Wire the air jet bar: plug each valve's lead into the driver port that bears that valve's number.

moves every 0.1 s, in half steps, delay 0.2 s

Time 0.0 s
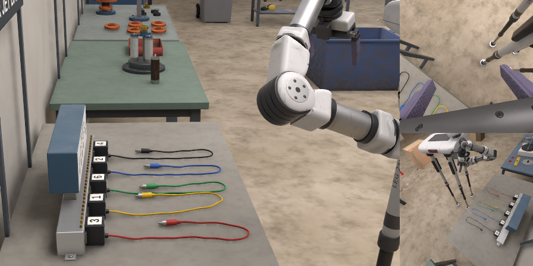C521 R586593636524591533582499443110e545593549

hold
B503497500
B511489500
B520480500
B524476500
B521479500
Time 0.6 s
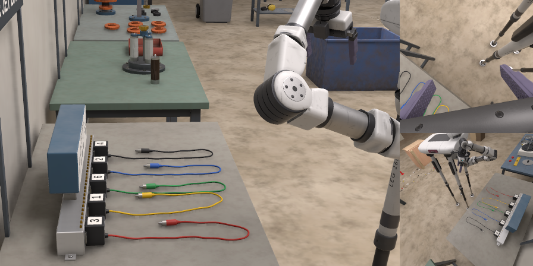C521 R581593638524591533582499443110e540593551

B513487500
hold
hold
hold
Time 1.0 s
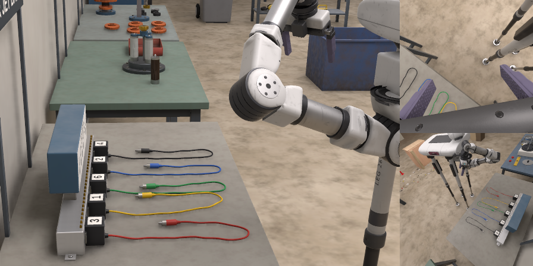C521 R572593641524591533582499443110e531593555

hold
hold
hold
R497502500500498500495
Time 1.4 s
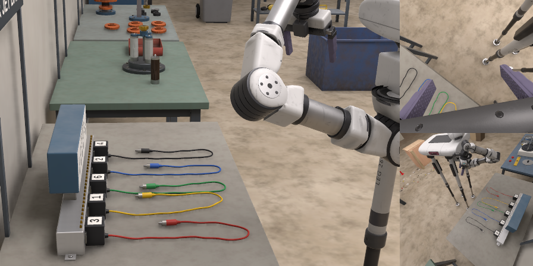C521 R573593641524591533582499443110e532593554

R476510505504486502500
R453520511506470505487
R431528515510456507500
R417534516513446508484
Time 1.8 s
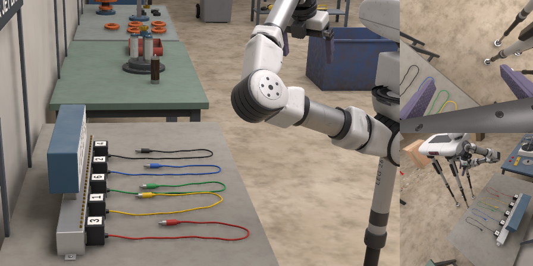C521 R568596642519591537588502452106e533594551

R409538516514442509500
R408540515513442510492
R408540515513442510500e520500460
R407542513514442509493e517500469
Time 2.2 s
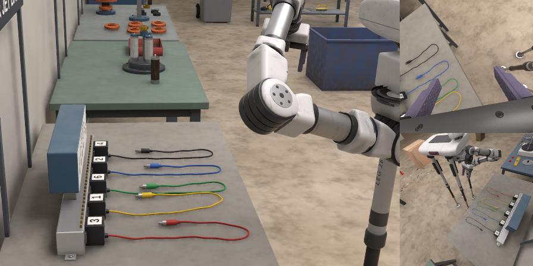C521 R550603646495587548599510491082e537595540

R408546512516442511500e516496475
R411550512516442511492
R414552510513442510500
R415554507513440510492
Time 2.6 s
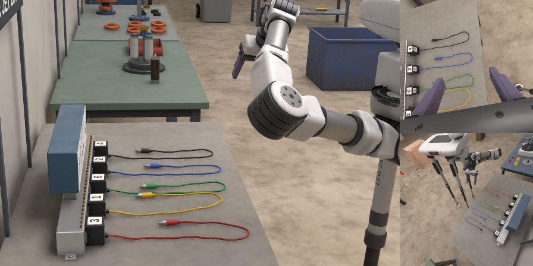C521 R531613648469581549593515534067e540594534

R418558505514440509500
R424560503514442509493e480504530
R429562499514442509500e472516542
R432566497513442510492e471512547
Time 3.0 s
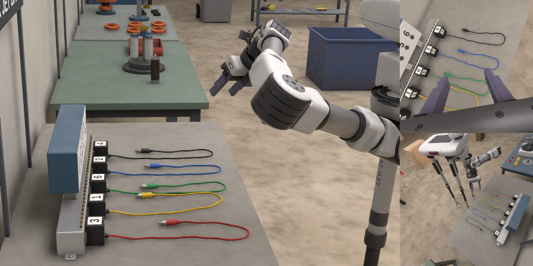C521 R513625650445574538569515571052e539591538

R437566490513440510500
R442564486513440510492
R448566482514440509500
R453568478514442509494
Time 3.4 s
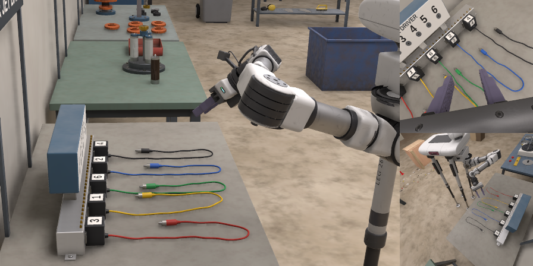C521 R500639648428567517532511594036e534594548

R453578475513446510500
R450586478510452510500
R451592485508466507500
R456592491505478504500
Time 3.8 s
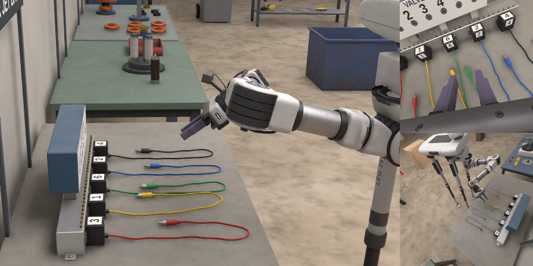C521 R490656643421562493493502600030e528602559

R462582496
R470568500500498500497
R478550501500500500497
R486534501500500500497
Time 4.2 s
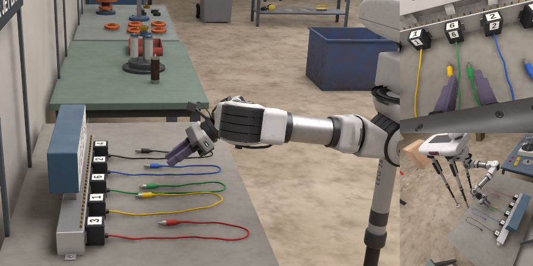C521 R481673642422560486483500598030e525613563

R493516500
R497506500
hold
hold
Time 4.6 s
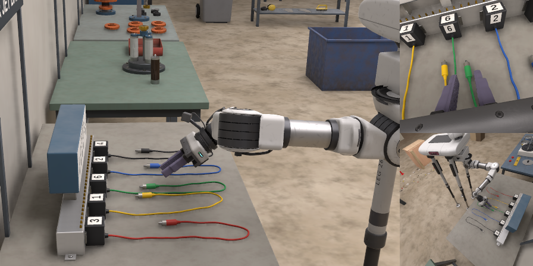C521 R479678642422560486482500598027e524616564

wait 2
R478512497
R457526493500498500500
R454538492
R465542494e498516501
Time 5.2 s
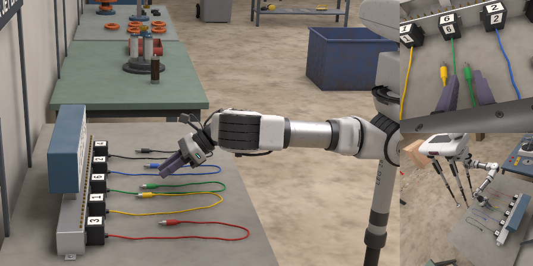C521 R475680641422560485482500598027e524618564

R476536495
R488526497
R497516500
hold
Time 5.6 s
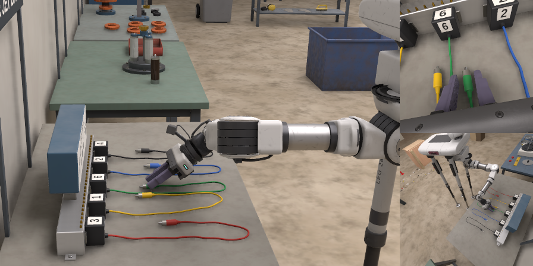C521 R469688640422560485481500598027e524621565

hold
R500504500502500499473
hold
hold
hold
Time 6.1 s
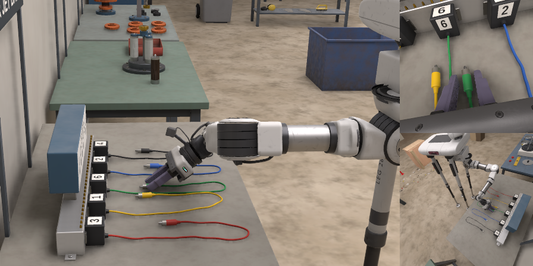C521 R469688640422560485481500598027e524621564

hold
hold
hold
hold
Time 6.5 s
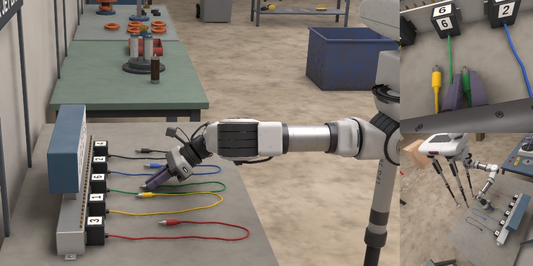C521 R469688640422560485481500598014e524621564

R494478505
R489450508
R480422513
R472412519
R459414532498502501500
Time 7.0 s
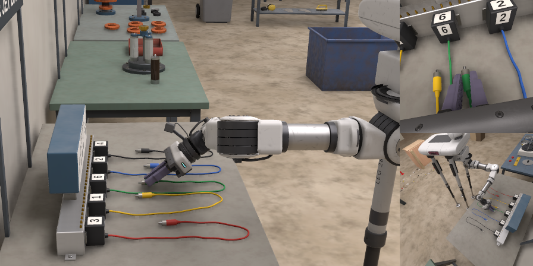C521 R468682641422561486482500598014e524617564

R447426543498504501500
R437442553500506500500
R430452561501506502500
R428462560500506503500
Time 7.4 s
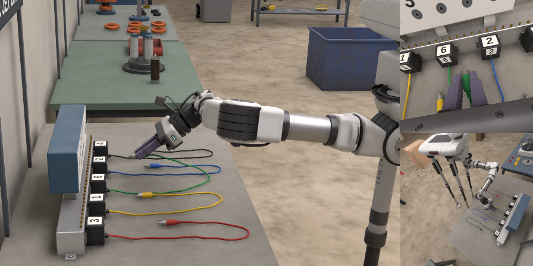C521 R458665649422561486483500599014e524611572

R428468557500506503500
R432478539500506500500
R439488522
R452496506501502502500
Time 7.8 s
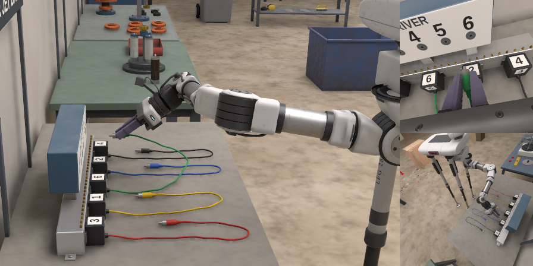C521 R443657661421560489487500599014e524611585

R467500500
R482500499
hold
hold
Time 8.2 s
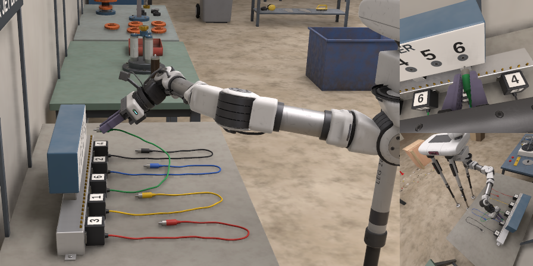C521 R434656662421560491488500599014e524613589

hold
R492504496
R481506495500498500500
R478506494
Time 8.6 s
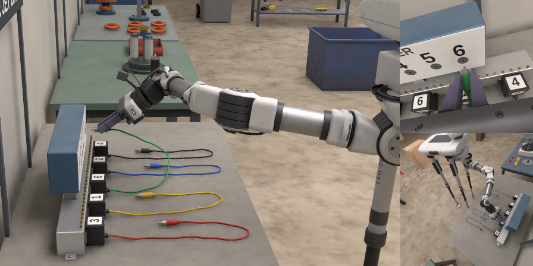C521 R433656662421560491488500599014e524613589

R482502496
R483500498
R482500499500500503500
R476502495
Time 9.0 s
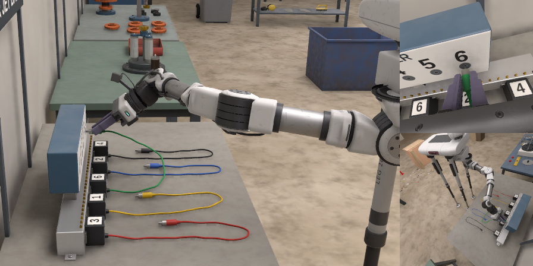C521 R429657661421561490488500599014e524614591

R474504495500500503500
R476504495500500503500
hold
R488502497
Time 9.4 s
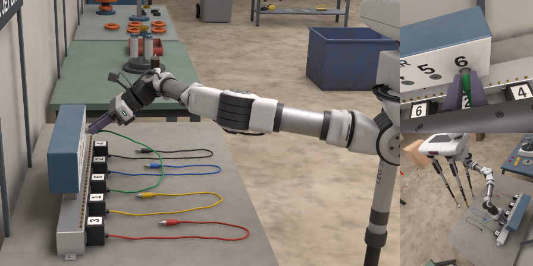C521 R427657661421560489487500599014e525615593

R493502498501500502500
R499502498
R502500499500500500500
hold
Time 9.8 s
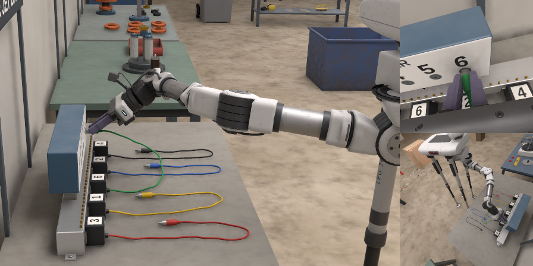C521 R427657661421560490487500599014e524615593

hold
hold
hold
R502500499500500500515
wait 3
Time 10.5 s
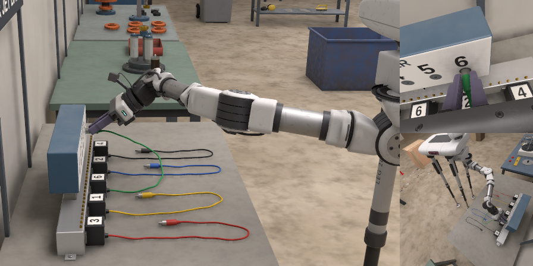C521 R427657661420560490487500599014e524615592

R500500500
hold
hold
hold
R520478503
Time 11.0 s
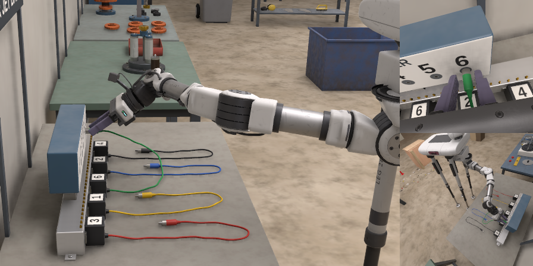C521 R427657661421560490487500599029e524615592

R541458501
R562450483500500497500e502452450
R577460459500498497500
R582476435500498497500
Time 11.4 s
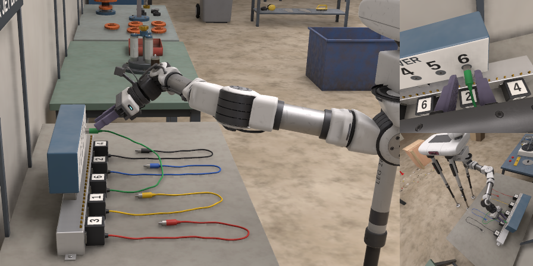C521 R435650660421560490487500599029e524609587

R579492422500498497500
R576502415499498496500
R576504415501496494500
R577504416
